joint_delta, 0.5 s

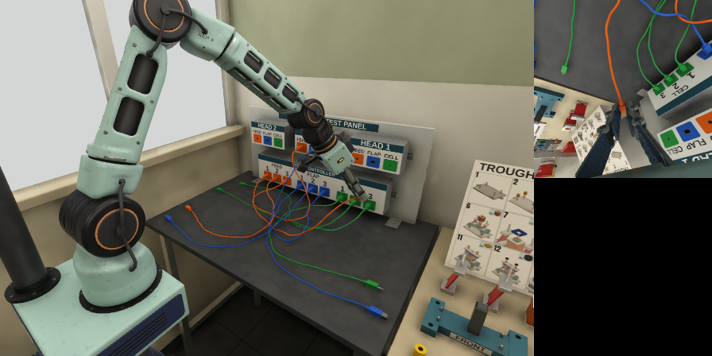R joints 0 23 -24 109 -8 16 27, 582 -252 188, 44 -36 -82, 63 77 0, 13. Torso joints 373. Base. Camera -134 -508 570, 71 57 -41, 62 -79 -3

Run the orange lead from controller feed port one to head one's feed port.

R667474720418585573235487 B500500500
